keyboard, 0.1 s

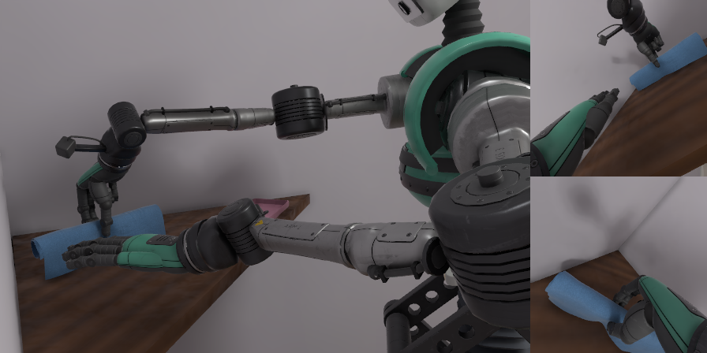R -317 290 947, 0 100 1, -72 0 69, 23, tips 14 21 125, 24 58 126, 7 60 126, -10 43 56, -22 42 51. L -192 317 692, -44 88 19, 83 48 -29, 30, tips 55 -104 75, 27 -143 97, 5 -153 102, -18 -145 97, -40 -123 85. Base. Camera 1234, 0 21 98, 100 2 0

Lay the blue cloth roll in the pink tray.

R> d10 r2 w10 q1 x15
